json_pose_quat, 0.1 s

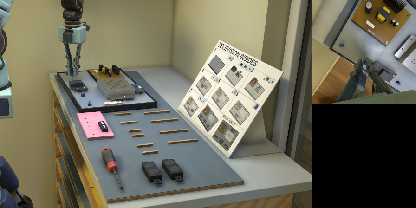R 360 333 80, -1 0 -100, 80 -60 0, 12. Base. Camera 57 -1533 644, 32 88 -35, 95 -32 4
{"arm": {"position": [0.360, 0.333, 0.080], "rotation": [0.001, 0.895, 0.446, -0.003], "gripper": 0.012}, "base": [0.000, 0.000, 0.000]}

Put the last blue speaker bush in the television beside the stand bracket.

{"arm": {"position": [0.360, 0.333, 0.077], "rotation": [0.000, 0.897, 0.442, 0.002], "gripper": 0.008}}
